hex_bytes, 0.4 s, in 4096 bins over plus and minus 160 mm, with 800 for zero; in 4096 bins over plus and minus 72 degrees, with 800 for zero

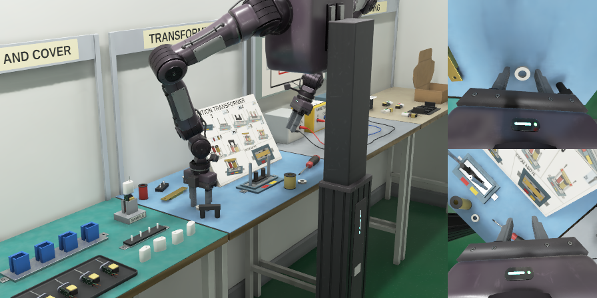R 261 611 2297, -41 91 -10, -22 0 97, 40. L -89 761 1855, 0 100 0, 79 0 -61, 53. Base. Camera 774, 0 29 96, 100 1 0

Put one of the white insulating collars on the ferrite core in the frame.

800800800800800800A337FB7F98027F8804800F10800800800
